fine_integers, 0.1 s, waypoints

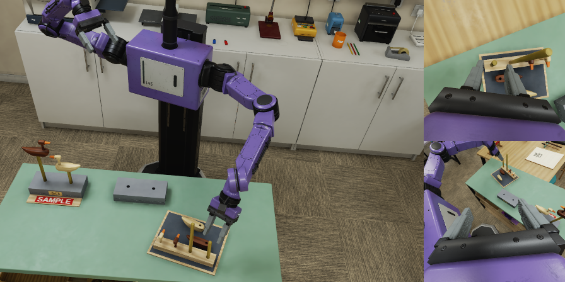R 311 -153 1283, 34 73 -59, 90 -44 -2, 94. L 688 434 920, 50 -14 -85, -26 -96 0, 44. Base. Camera 1422 572 2015, -72 -18 -67, -32 94 9
31136,-15287,128318,-20703,-12830,-10334,9400,68779,43385,91998,29305,-3948,8240,4419,0,0,0

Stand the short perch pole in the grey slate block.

31148,-15286,128241,-20700,-12827,-10333,9400,70216,43049,89768,29305,-3951,8245,4418,42,0,3
